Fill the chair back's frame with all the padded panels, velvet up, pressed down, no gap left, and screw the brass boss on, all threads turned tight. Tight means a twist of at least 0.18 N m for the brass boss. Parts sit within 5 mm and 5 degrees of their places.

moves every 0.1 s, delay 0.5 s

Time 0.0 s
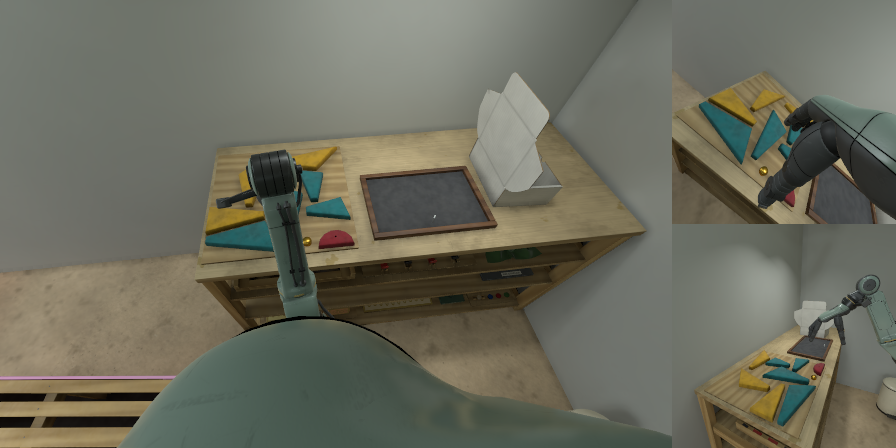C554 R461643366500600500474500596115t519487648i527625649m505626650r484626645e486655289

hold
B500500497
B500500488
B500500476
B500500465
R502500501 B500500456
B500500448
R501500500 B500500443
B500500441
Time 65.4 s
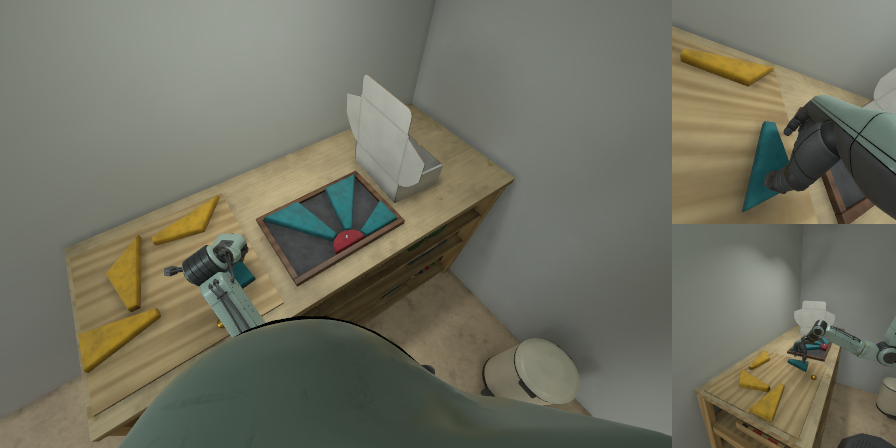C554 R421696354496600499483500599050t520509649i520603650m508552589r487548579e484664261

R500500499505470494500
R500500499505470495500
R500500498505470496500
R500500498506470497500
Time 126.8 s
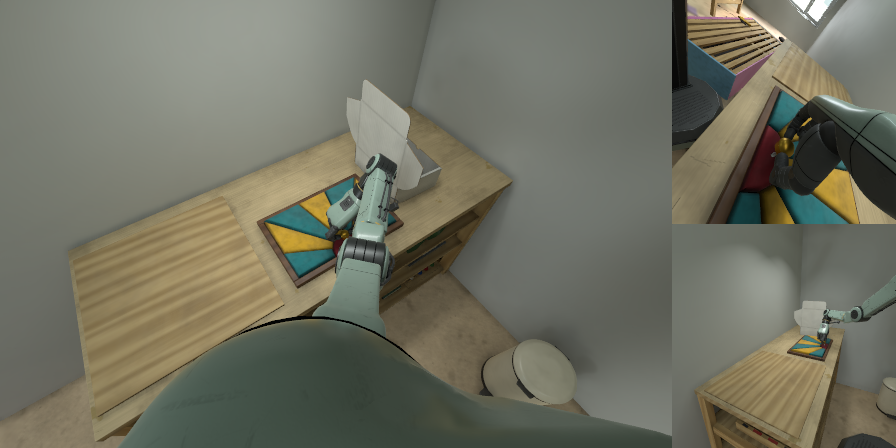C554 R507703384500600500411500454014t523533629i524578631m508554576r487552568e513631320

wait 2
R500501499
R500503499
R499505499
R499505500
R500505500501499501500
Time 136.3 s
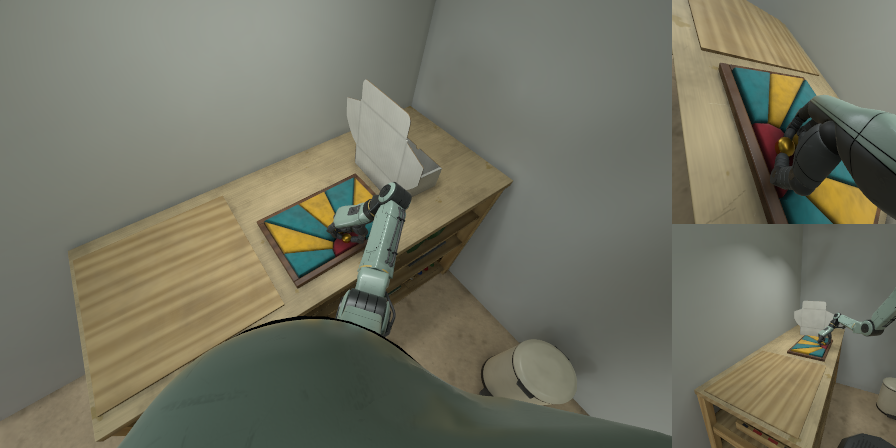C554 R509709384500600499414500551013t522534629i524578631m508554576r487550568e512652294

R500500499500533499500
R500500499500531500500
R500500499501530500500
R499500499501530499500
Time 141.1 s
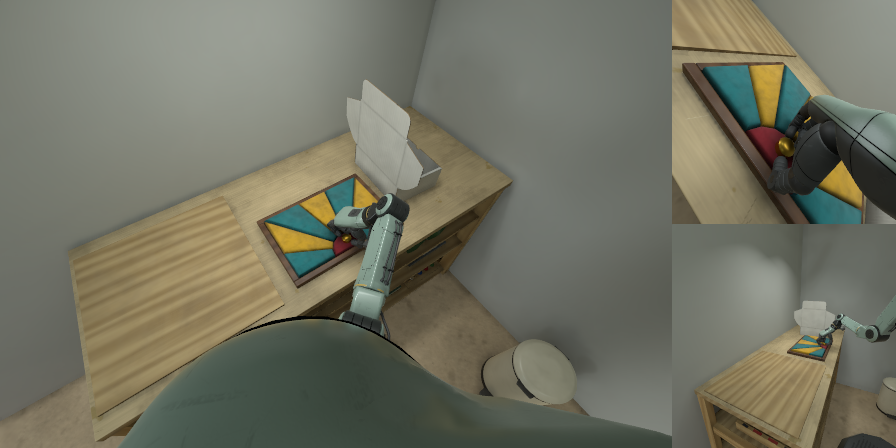C554 R509709384500600501409500542022t522527629i522585631m508552589r486549579e512652293

R499499499499472499500i501495500
R499499500499482500500t500497500i501495500
R499500500500490500500t500498500i500499500
Rt500503498i500496498m500500499r500500499
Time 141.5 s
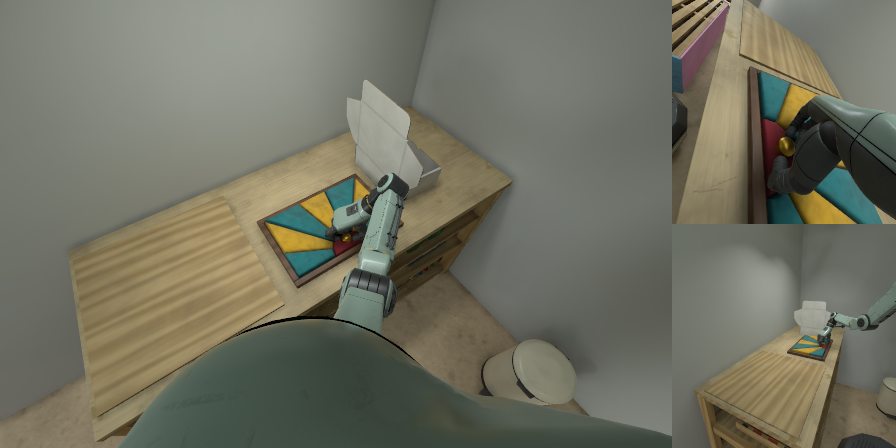C554 R508709384499600501401499484018t522530629i523582631m508552589r486549579e515639312

Rt500508497i501493496m500500496r500500496
Rt501511496i502490495
Rm500500496r500500496
R500499500500507500500t501510497i502489496m500500496r500500497
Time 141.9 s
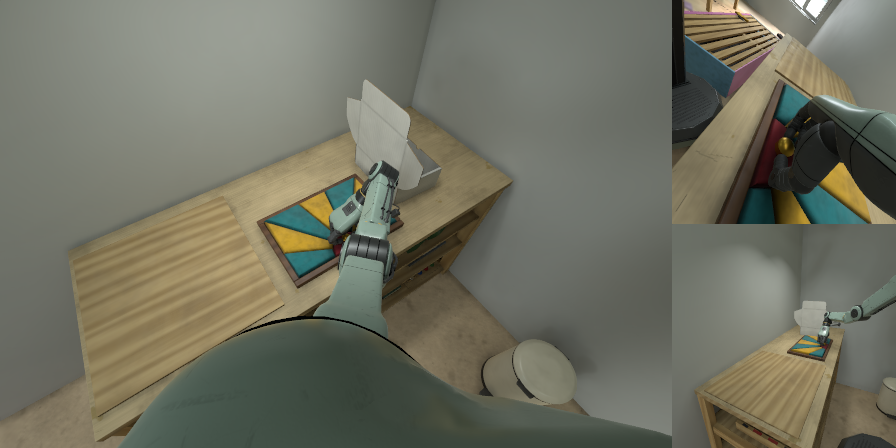C554 R508709384499600500411500454017t523529629i524579631m508552589r486549579e514629321

R501499500500520500500m500500496r500500497
R501499499500529500500m500500496r500501497
R501499499500533500500m500500496r500501497
R501500500500536500500
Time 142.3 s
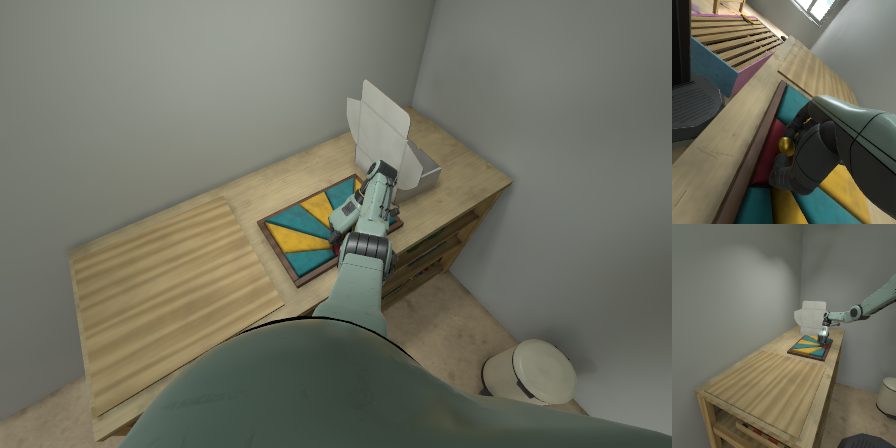C554 R508709384500600500411500454014t523532628i524578630m508552585r486549575e514629322

R501500500500539500500m500501497r500501497
R501500499501541500500
R500500499501541500500
R500500499501540500500m500501499r500501499
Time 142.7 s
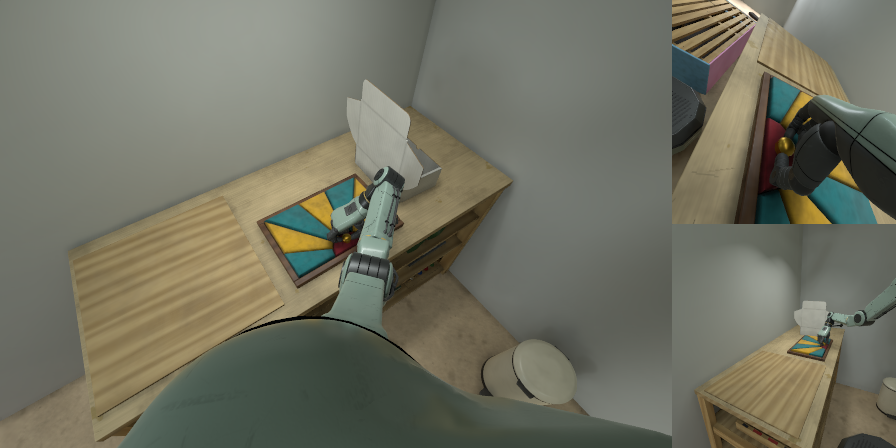C554 R508709384500600500400500491013t522533629i524578630m508553580r486550571e515640310

R500500499500539499500
R500500499500537499500
R500500499501534499500
R500500499501533499500
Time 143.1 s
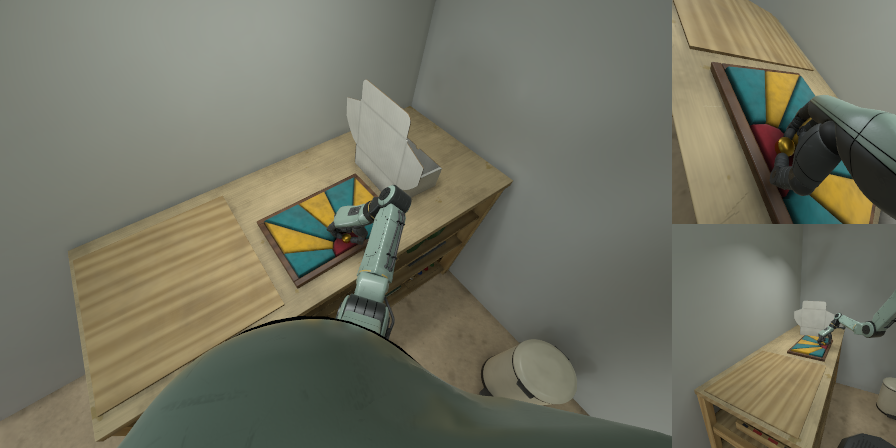C554 R509709384500600500418500557013t522533629i524578630m508554577r486551568e511653292

R500499499501531499500
R500499499500530499500
R499500499500530499500
R499500499500529499500
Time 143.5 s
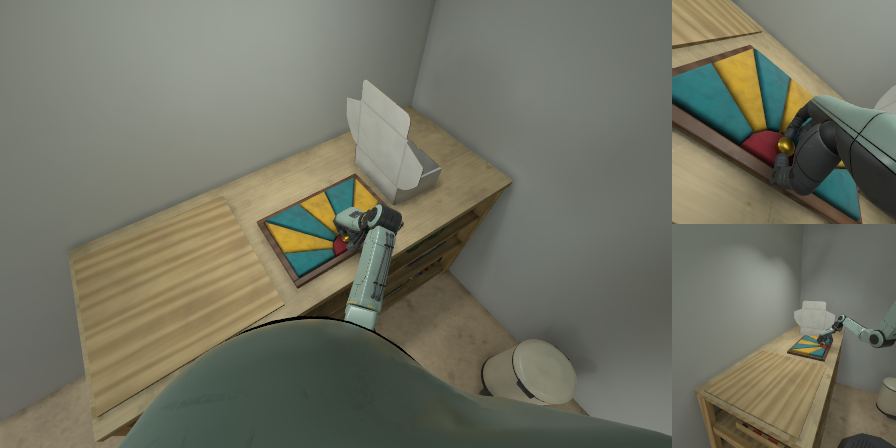C554 R509709384500600499454500589014t522533629i524578630m508554576r486552568e505660277

R499499499500528499500
R499500499500528499500
R499500499500529499500
R499499499500530499500
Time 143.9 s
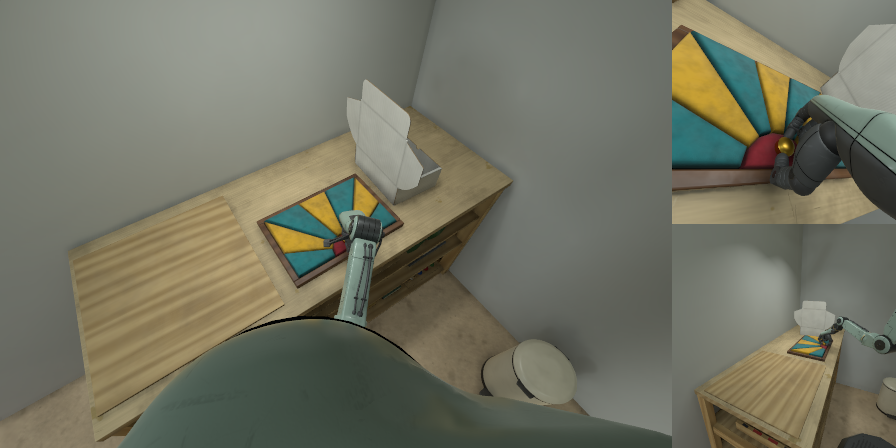C554 R510709383499600500505500600014t522533629i524578631m508554576r486552568e500663269

R499499499499530499500
R499500499499531499500
R499500500499534499500
R499499500499535499500
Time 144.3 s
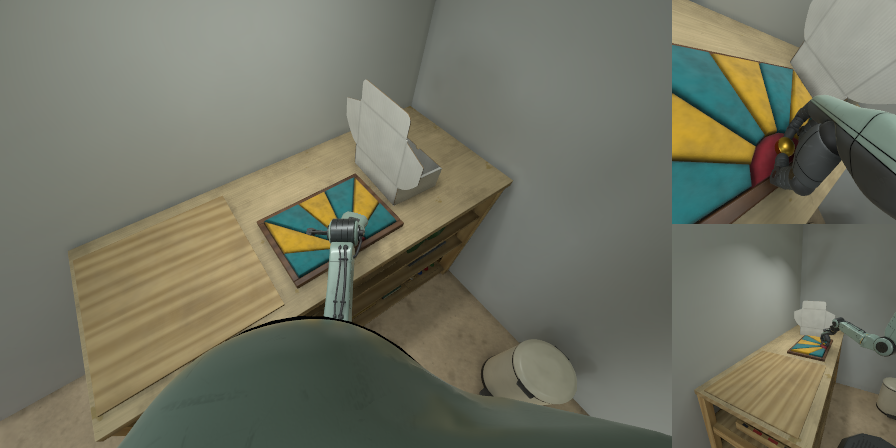C554 R510709383499600500542500591014t522533629i524578631m508554576r486552568e497663268

R499499500499537499500
R499499500499539499500
R498499500499540500500
R498499500499541500500
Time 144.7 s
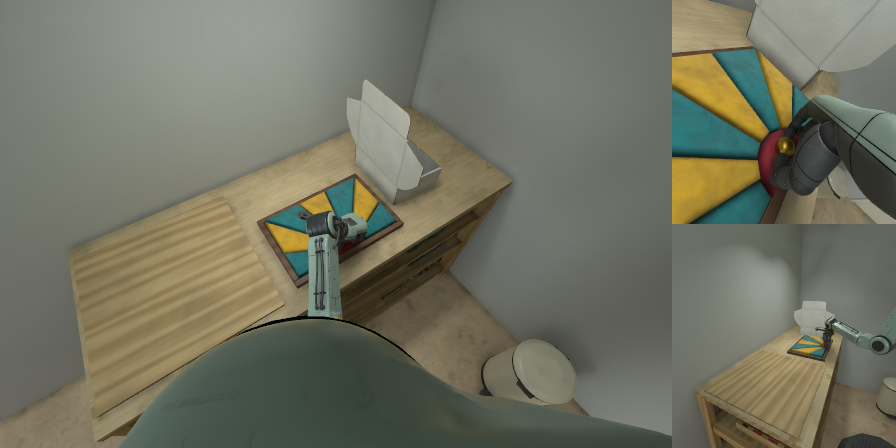C554 R509709383499600500584500554014t522533629i524578631m508554576r486552568e494661275

R499499500498533500500t501505498i501493498
R499499500498515500500t500501500i500499500
R500499500499500500500t500499500i500501500
R500499500499490500500
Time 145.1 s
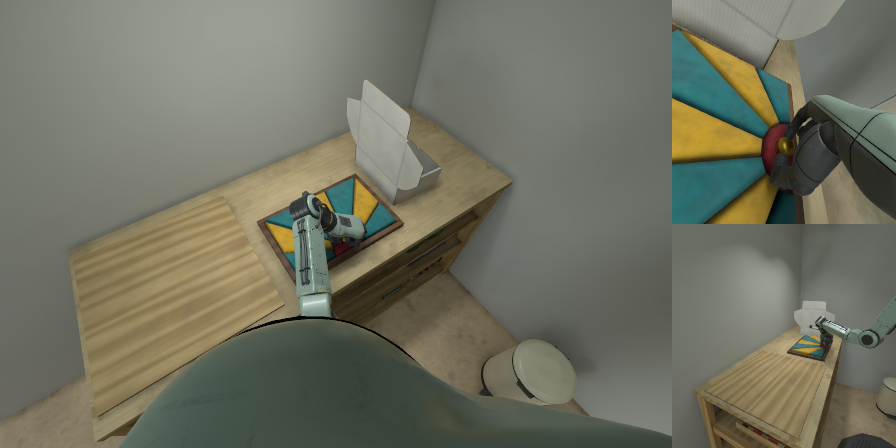C554 R509709382499600501600501497014t522533629i524578631m508554576r486552568e490655290

R501500500499480500500t500499499i500500499
R501500500500469500500t500499499i500500499
R501500500500462500500t500495500i500504500
R501500500500460500500t500494500i499506500m500499506r500498505
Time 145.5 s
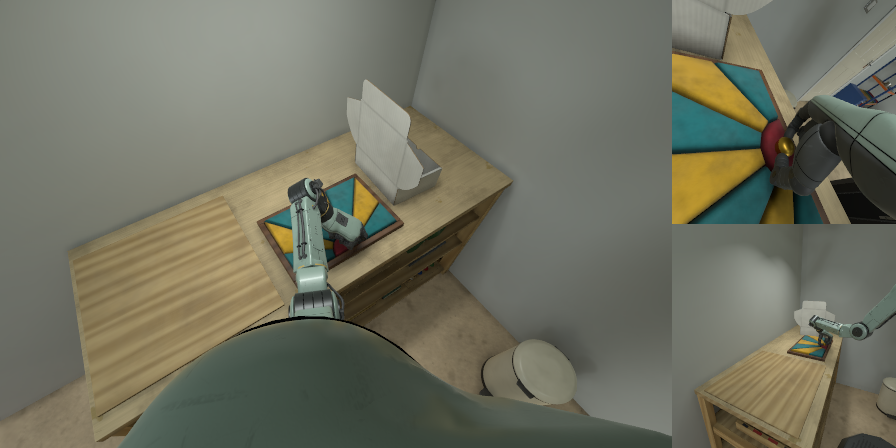C554 R509709382500600500598500479016t522532629i524580631m508554576r486552568e489650299

R501500500501461500500t500496500m500498509r500497508
R501500500501463500500t499500500i499502500m500498509r500497508
R501500500501465500500t500502500m500500507r500499506
R501500501501467500500r500500504
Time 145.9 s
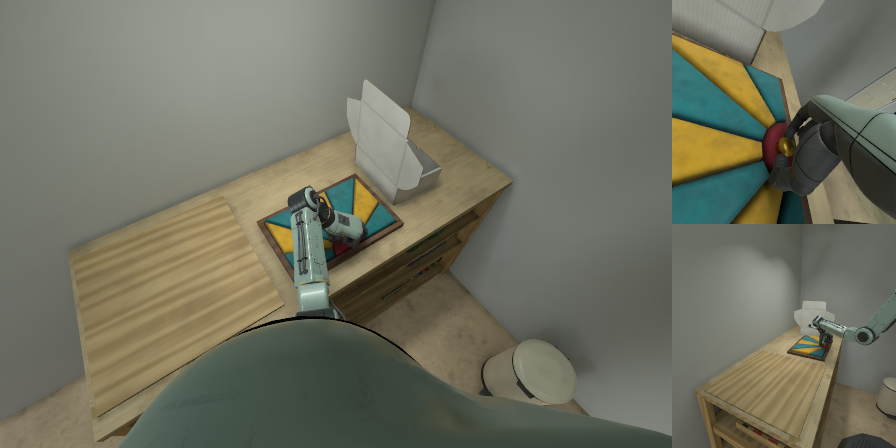C554 R509709382500600499598500520019t522530629i524581630m508554576r486552568e491656287

R501500501501468501500m500500503
R500500501500470501500
R500500500500471500500m500500501
R501501501501471500500
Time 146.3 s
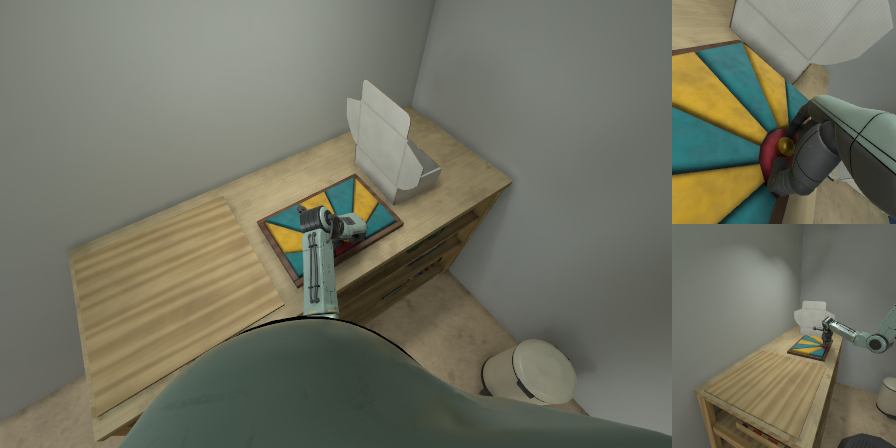C554 R509708383500600499572500570023t522527629i522586631m508552586r486548577e495662273

R501501501501472501500
R500500500500472501500
R500500500500471501500
R500500501500470500500
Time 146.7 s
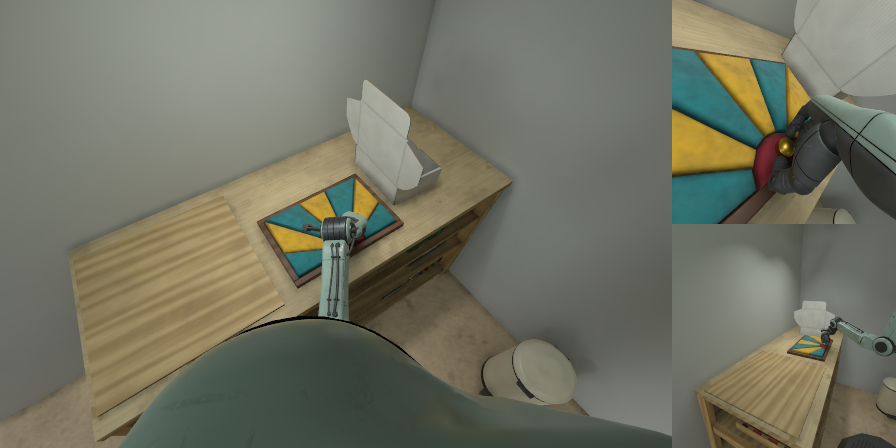C554 R509708383501600499527500596022t522528629i522586631m508552589r486548579e498663268

R500500502500470500500
R500500501499469501500
R500500500499467501500
R500500501500465500500
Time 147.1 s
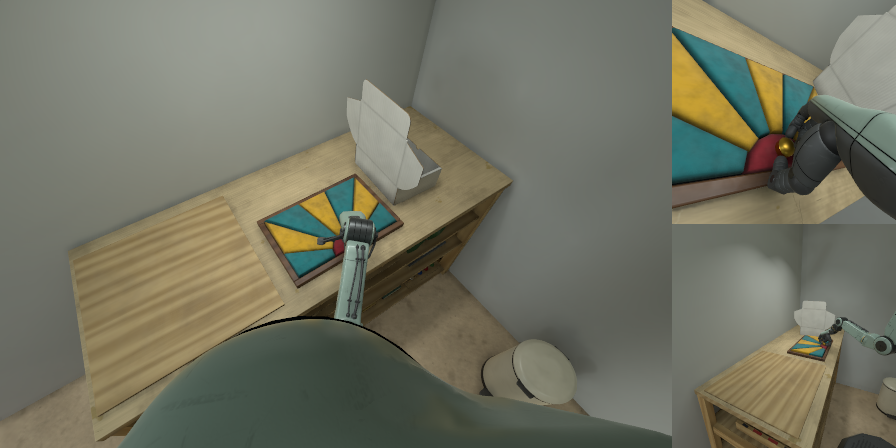C554 R509709383500600500488500599022t522528629i522586631m508552590r486548579e501662270

R499500501500463500500
R499500500499461500500
R499500500499459500500
R499500501499459500500
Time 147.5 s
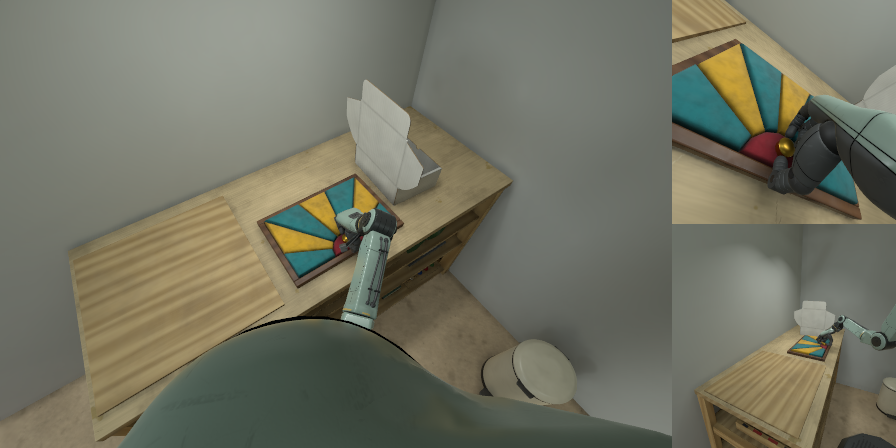C554 R509709384500600500438500578022t522528629i522586631m508552590r486548579e506659279

R499500500499460500500i500499500
R499499499499462500500t500504500i501496500
R499499499499465500500i501495500
R499499500499467500500t500504500i501495500
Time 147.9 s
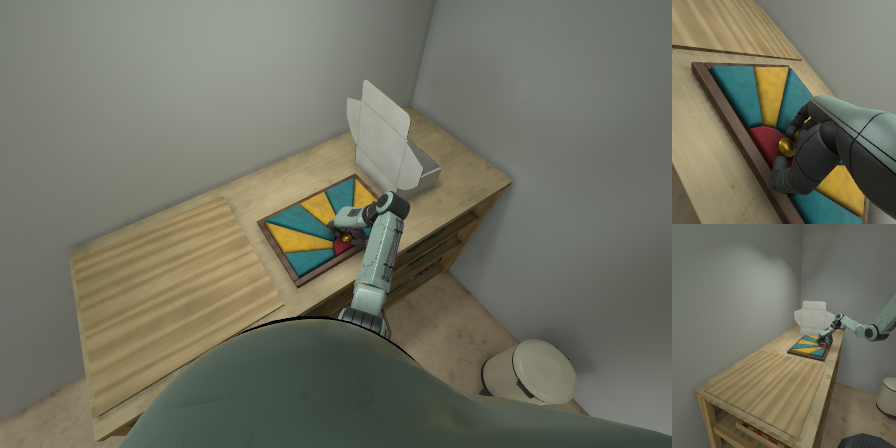C554 R509709384500600501407500536022t522528629i522586631m508552590r486548579e512651295

R499499500499475500500i500495500
R499499500500485499500t499497500i500495500
R499500500500493499500t500499499i500498499
Rt500505498i501495497m500500497r500500498
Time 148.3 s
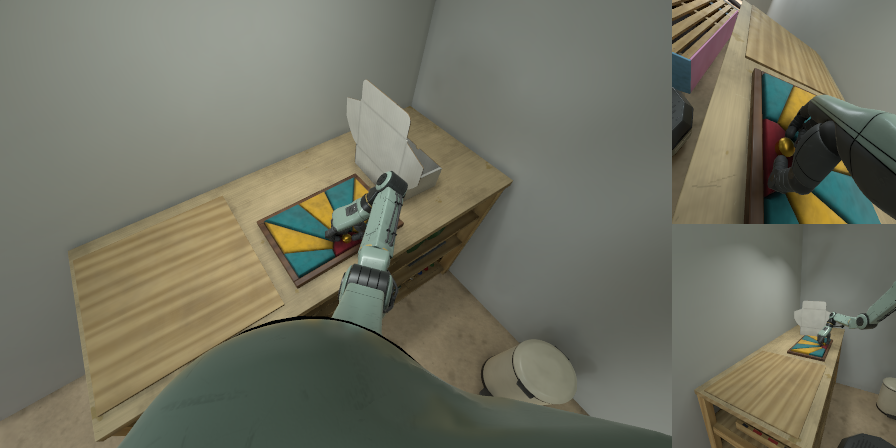C554 R508709384500600501402500479018t522531629i523582631m508552590r486548579e515638313

Rt501510497i502492496m500499496r500500496
Rt501511496i502491496m500500496
R500499499500502500500t501511496i502490496m500500496r500500497
R500499499500513500500i501489496m500500496r500500497
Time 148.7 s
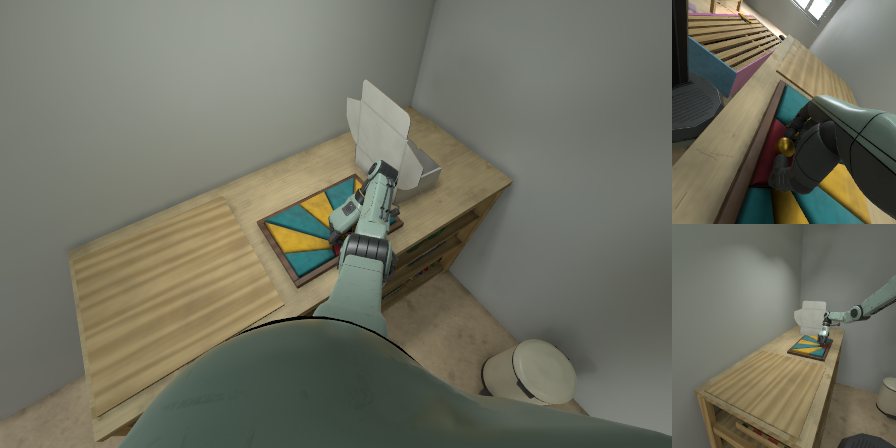C554 R508709384500600500411500453017t522530629i523578631m508552589r486548579e514629322

R500500500500526500500t501510497m500500496r500500497
R501500500500532500500m500500496r500501497
R501500500500535500500m500500496r500501497
R500500500501538500500
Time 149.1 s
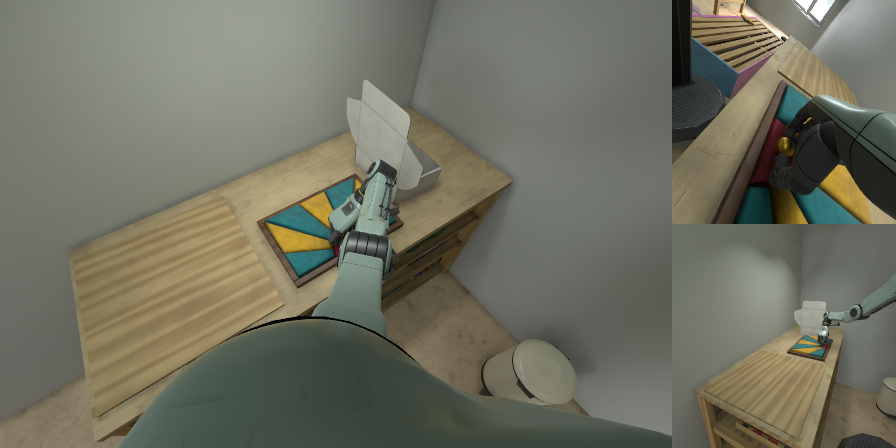C554 R508709384500600500411500455013t522533628i524578630m508552585r486548575e514629321

R501500500501540500500m500501497r500501497
R501500499500541500500
R500500499500541499500
R500500499501539499500t501510496m500501499r500502499
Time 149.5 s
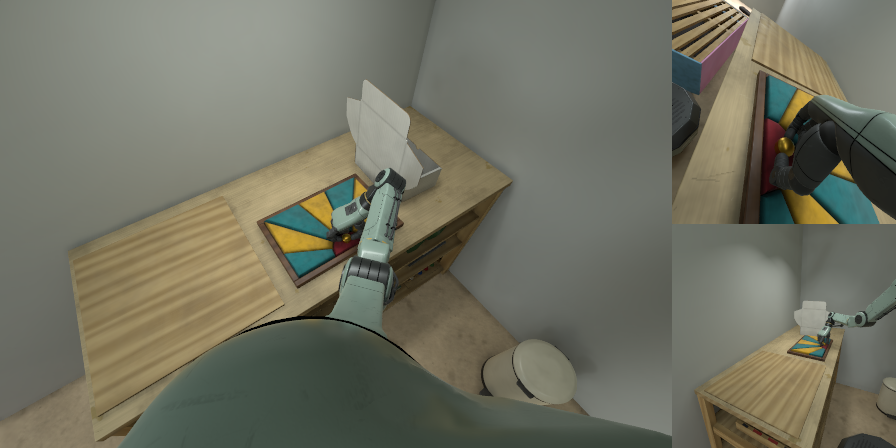C554 R508709384500600499400500506013t522533629i523578630m508552579r486549571e515642308

R500500499501538500500
R500500499500536500500
R500500499500534499500
R500500499501532499500
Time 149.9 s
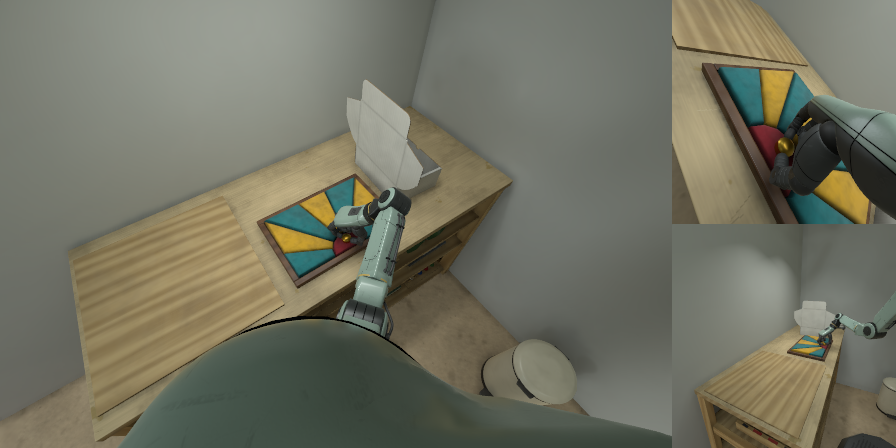C554 R509709384500600499418500557014t522533629i523578631m508553576r486550568e510654290

R499500499501531499500
R499500499500530499500
R499500499500529499500
R499500499500529499500
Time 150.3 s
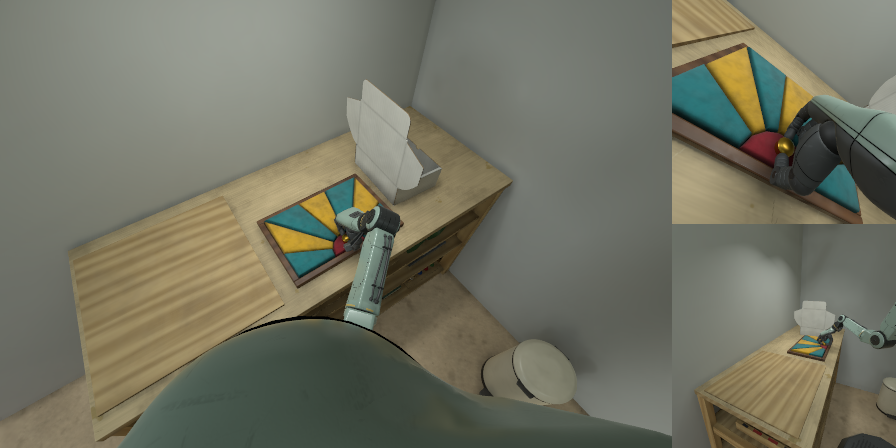C554 R509709384499600499459500591014t522533629i523578631m508554576r486552568e504660276

R499500499500529499500
R499500499500529499500
R499500499500529500500
R499500499500530500500
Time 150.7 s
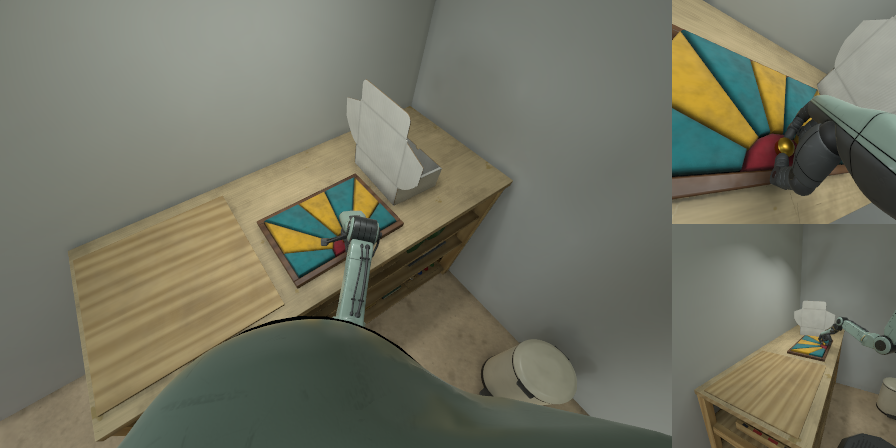C554 R509709383500600500510500599014t522533629i523578631m508554576r486552568e500663269

R499500499499531499500
R499500499499533499500
R499500499499535499500
R498500500499536500500
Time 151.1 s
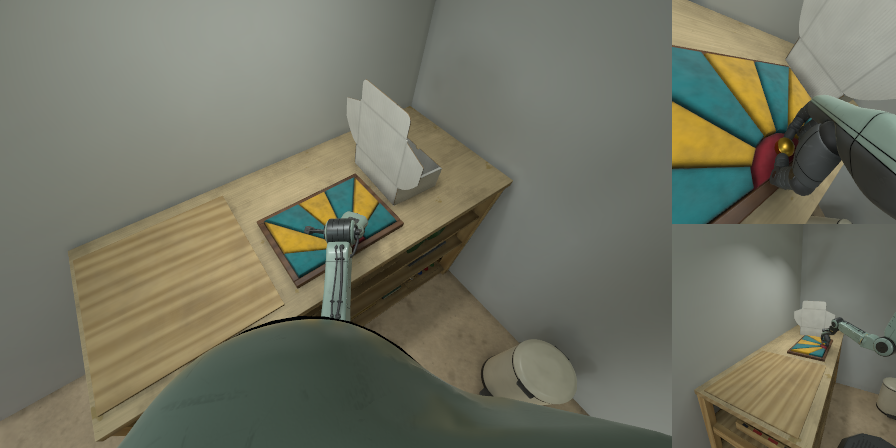C554 R509709383499600501547500588014t522533629i523578631m508554576r486552568e497663268

R498500500499538500500
R498500500499540500500
R498500500499541500500
R498499500498539500500t501508497i502491496
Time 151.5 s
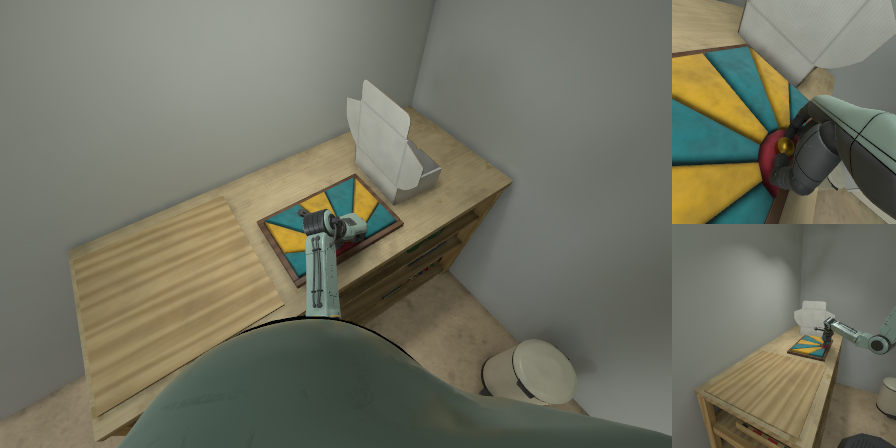C554 R509709383500600501584500554014t522533629i523578631m508554576r486552568e494661276

R499499500498524500500t500503499i500496499
R499499500499507500500t500499500i500500501
R500499500499494500500i500501500
R500500500499486500500
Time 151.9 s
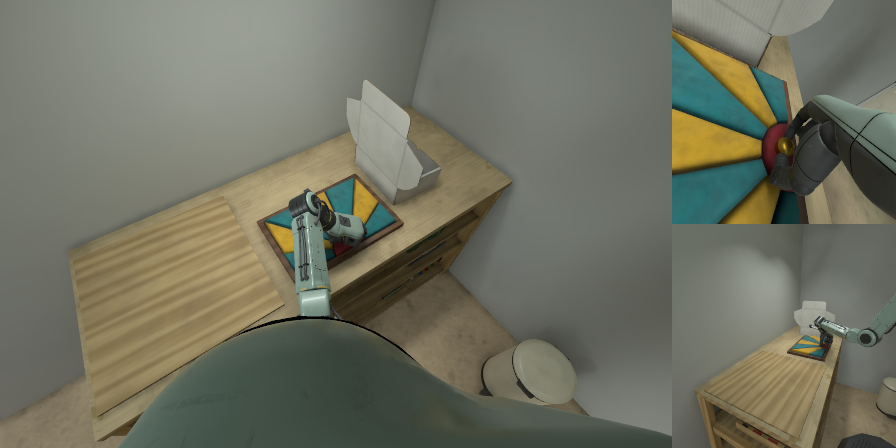C554 R509709382500600501600500497014t522533629i523578630m508554576r486552568e490654293

R500500500500475500500t500499499i500501499
R501500500500464500500t500497500i500502499
R501500500500460500500t499494500i499506499m500499503r500499503
R501500500501461500500t500496500m500499507r500498506
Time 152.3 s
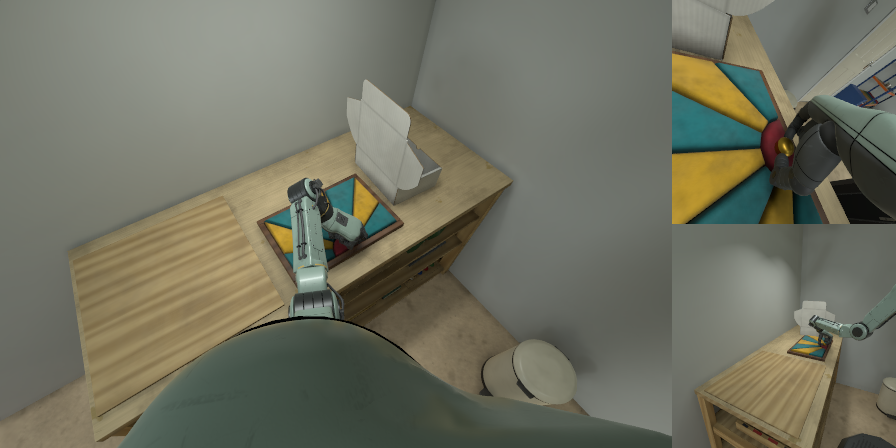C554 R509708382500600500598500480016t522532629i523579631m508554576r486552568e489650299

R501500500501462500500t500499500i500503500m500500507r500499506
R501500501501464500500m500500507r500499506
R501500501501466500500m500500506r500499505
R501500501501468501500m500499505r500498505
